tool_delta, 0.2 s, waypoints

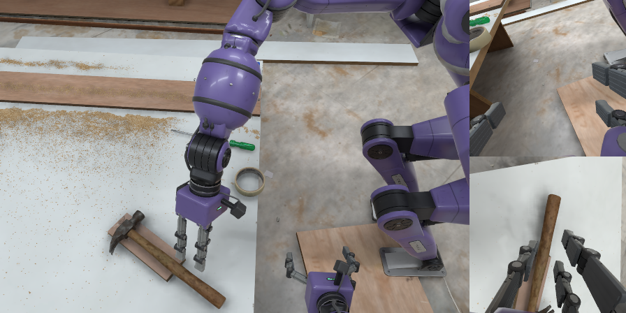R -81 763 290, -14 87 -47, -51 -47 -72, 34. L 215 880 321, 2 56 83, 100 3 -5, 128. Camera 1194, 0 81 59, 100 -1 0

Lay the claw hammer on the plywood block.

R508500492501501500500 L500500500500500500500
